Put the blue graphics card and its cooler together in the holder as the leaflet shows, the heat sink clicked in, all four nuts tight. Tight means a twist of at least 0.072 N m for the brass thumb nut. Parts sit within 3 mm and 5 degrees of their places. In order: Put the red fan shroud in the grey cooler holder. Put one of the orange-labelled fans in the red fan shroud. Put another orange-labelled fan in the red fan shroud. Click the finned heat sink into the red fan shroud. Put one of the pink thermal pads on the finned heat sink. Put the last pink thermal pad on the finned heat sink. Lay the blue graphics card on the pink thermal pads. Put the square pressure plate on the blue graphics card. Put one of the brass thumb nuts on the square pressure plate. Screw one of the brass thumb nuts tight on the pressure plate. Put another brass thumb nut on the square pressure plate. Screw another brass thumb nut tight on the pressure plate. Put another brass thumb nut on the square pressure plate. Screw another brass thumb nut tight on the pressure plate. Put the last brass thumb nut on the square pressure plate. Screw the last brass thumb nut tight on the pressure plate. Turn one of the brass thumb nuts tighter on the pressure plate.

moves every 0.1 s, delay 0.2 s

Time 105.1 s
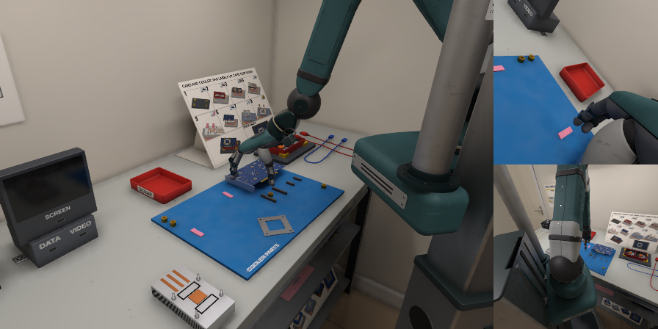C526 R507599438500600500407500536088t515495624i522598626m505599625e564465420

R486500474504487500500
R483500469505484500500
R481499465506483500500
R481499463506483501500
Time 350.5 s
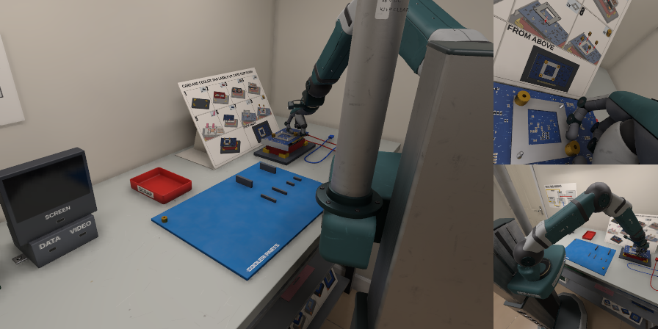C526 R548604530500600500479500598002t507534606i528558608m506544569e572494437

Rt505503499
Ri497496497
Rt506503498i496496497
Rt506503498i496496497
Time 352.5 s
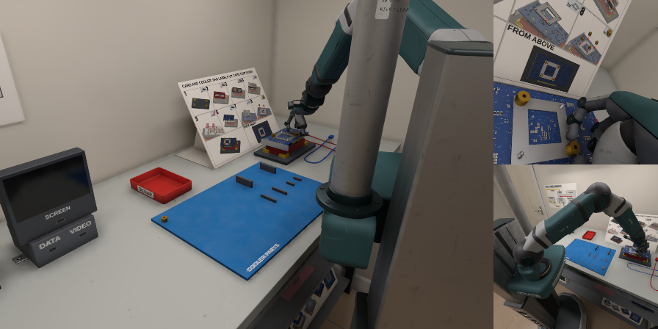C526 R548604530500600500479500598000t507536606i527557607m506544569e572494437

Rt505503498i497496497
Rt506503498
Rt506503498i496496497
Rt507504498
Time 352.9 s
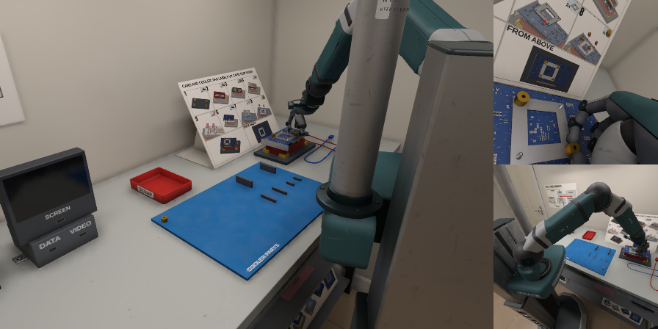C526 R548604530500600500479500598000t510537607i525556608m506544569e572494437

Rt507504497i496496497
R500500499i497495497
Rt506505497
Rt503499500i498500500
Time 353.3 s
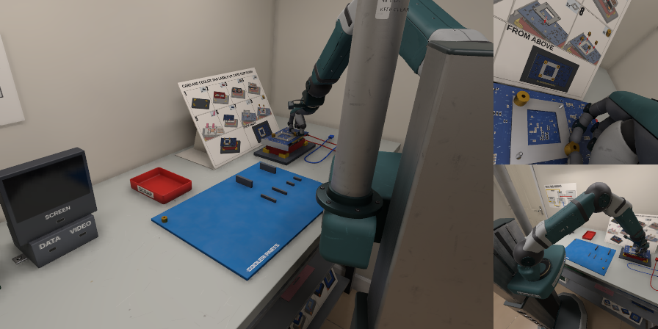C526 R548604530500600500479500598001t514535607i522557608m506544569e572494437

Rt503498500i499503500
Rt502497500i499505500
Rt499498499i501503499
Rt494499500i505501500
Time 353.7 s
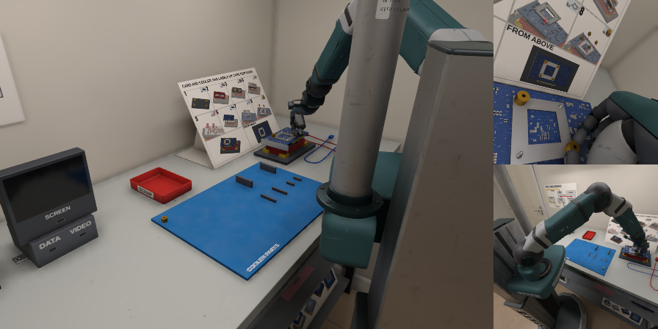C526 R548604530500600500479500598004t518533607i518559609m506544569e572494437

Rt490501500i509498500
Rt489502500i509496500
Rt493503500i505495500
Rt499505500i500494499
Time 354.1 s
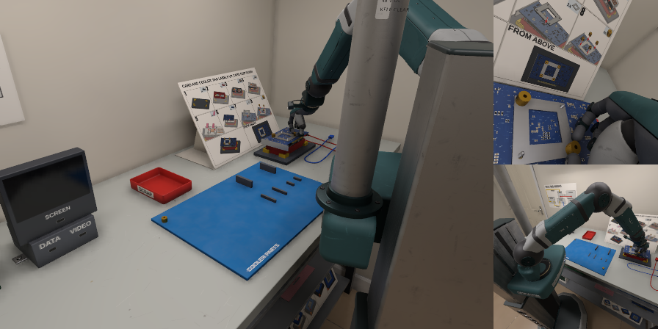C526 R548604530500600500479500598007t513532606i523562608m506544569e572494437

Rt504507499i496493498
Rt506508498i496493497
R501500500t505504499
Rt505504499i497496498
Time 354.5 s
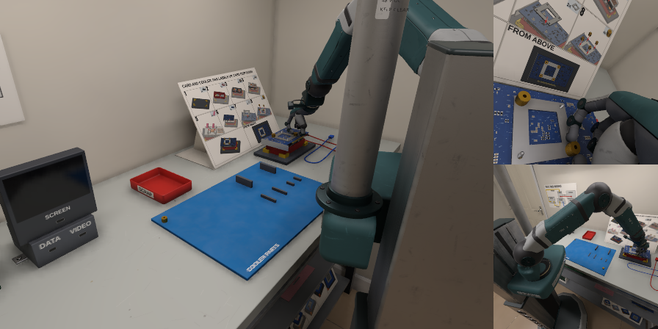C526 R548604530500600500479500598000t508536606i527556608m506544569e572494437

Rt506503498i496496497
Rt506503498i495496497
Rt506503497
Rt506504497i496495497
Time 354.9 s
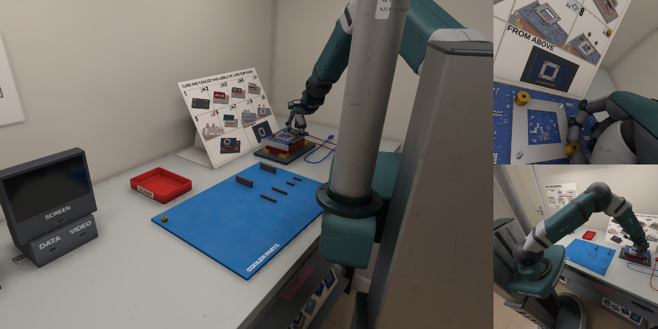C526 R548604530500600500479500598000t511536607i525556609m506544569e572494437

Rt505505497
Rt505505497i498495497
Ri499495497
R499500500t501499500i498502500
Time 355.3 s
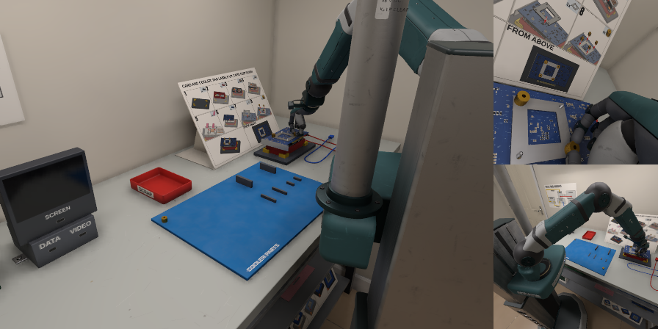C526 R548604530500600500479500598002t516534607i520558609m506544569e572494437

Rt501497500i499505500
Rt500497500
Rt496499500i503503500
Rt492500500i508499500
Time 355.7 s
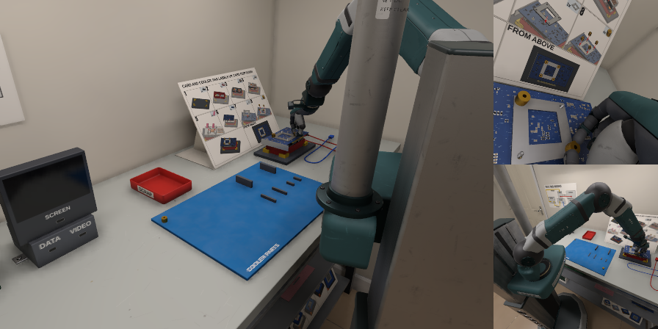C526 R548604530500600500479500598004t518533606i518560609m506544569e572494437

Rt489502500i510496499
Rt492503500i507495499
Rt497504500i502495499
R501499500t502506499i497494499
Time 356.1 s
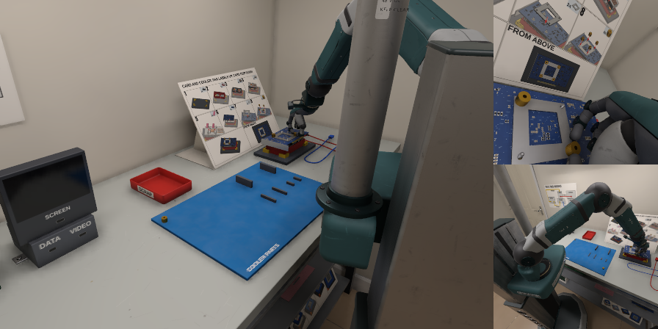C526 R548604530500600500479500598006t511532606i526561608m506544569e572494437

Rt505507498i495493498
Rt505505499
hold
Rt505503498
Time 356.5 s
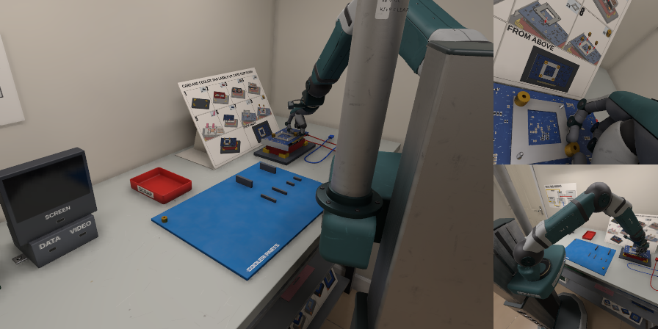C526 R548604530500600500479500598000t509537606i526555608m506544569e572494437

Rt506503498i497496497
Rt506503498i496496497
Rt506504497i495496497
Rt506504497
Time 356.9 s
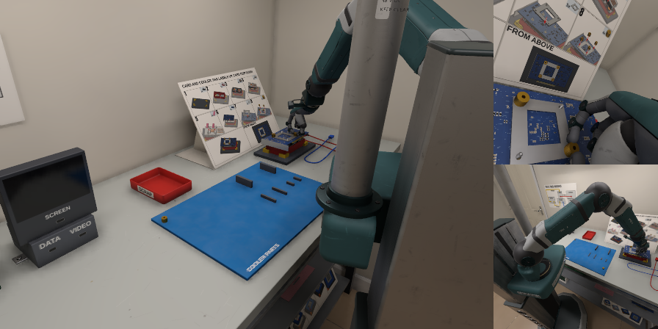C526 R548604530500600500479500598000t511536607i525556608m506544569e572494437

Rt506505497i497495497
hold
Rt502499500i499501499
Rt502498500i500504500
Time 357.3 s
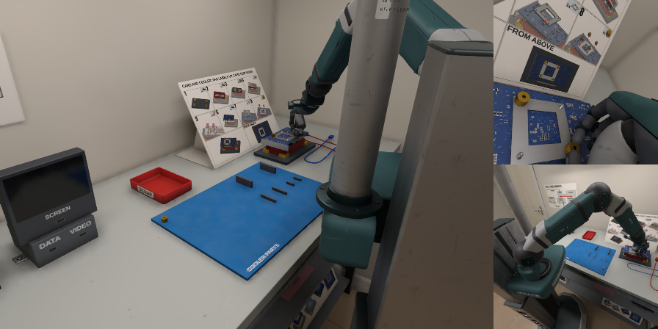C526 R548604530500600500479500598002t516534606i519558609m506544569e572494437

Rt501497500i499505500
R500500500t498498500i502503500
R500500500t493499500i506501500
Rt490501500i510497500
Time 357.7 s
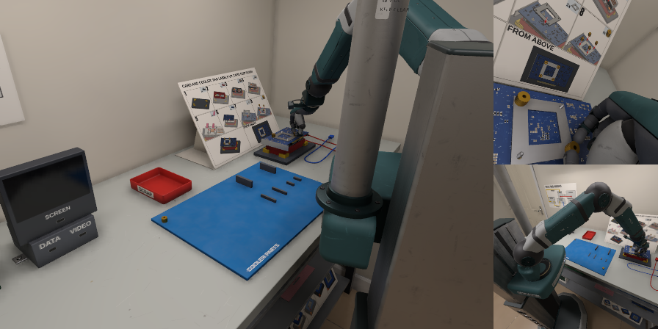C526 R548604530500600500479500598005t519532606i518561608m506544569e572494437

R501500500t490502500
Rt495504500i504495499
Rt500506499i499494498
Rt504508499i496492498
